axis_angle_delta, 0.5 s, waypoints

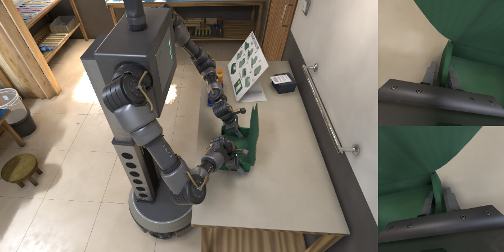R 479 -112 805, 54 0 -84, 1 -100 0, 26. L 469 115 806, 55 1 -84, 2 -100 0, 26. Base. Camera 368 -776 1821, -14 66 -74, 99 15 -5

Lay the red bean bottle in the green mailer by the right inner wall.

right position: -2.3 -0.4 8.7; rotation: 0.26 -0.40 0.88 3.6
left position: -2.5 1.8 9.2; rotation: -0.94 -0.01 -0.35 1.3
